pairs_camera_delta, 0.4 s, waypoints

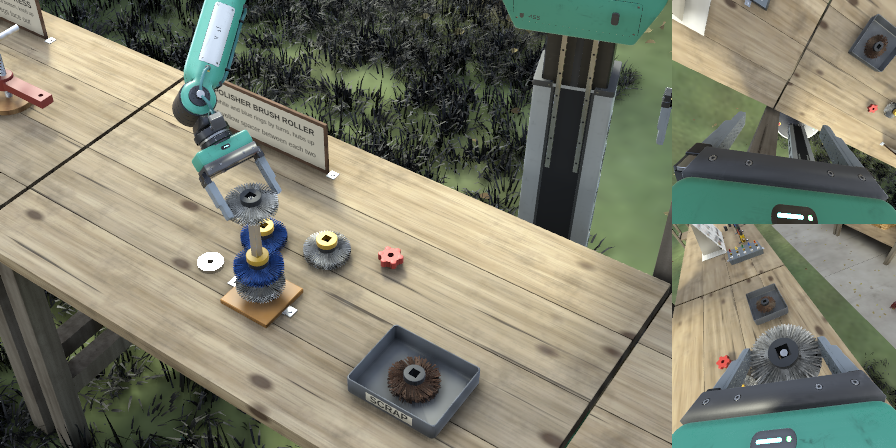R -155 -43 1898, 51 86 -4, -78 44 -44, 96. L 574 -129 1629, 3 73 68, -95 -20 26, 110. Camera 1518, -3 -73 -68

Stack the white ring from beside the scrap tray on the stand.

R: position x=+2 y=+48 z=+44 rotation rx=+0.0 ry=+0.0 rz=+0.1 grip=-10 | L: position x=+0 y=+0 z=+0 rotation rx=+0.0 ry=+0.0 rz=+0.0
